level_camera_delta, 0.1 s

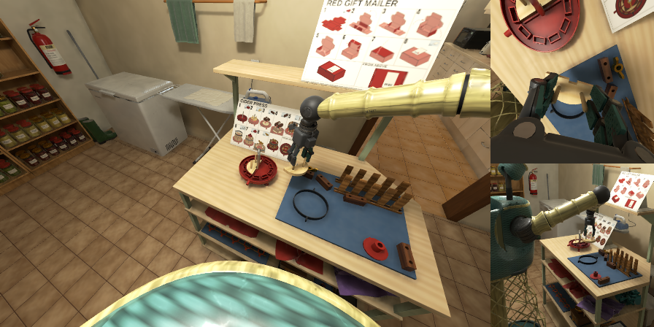R 237 505 558, 0 100 0, 95 0 32, 60. Base. Camera 712, 0 69 72, 100 0 0

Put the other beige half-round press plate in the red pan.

R467493517500481500490 B500500500
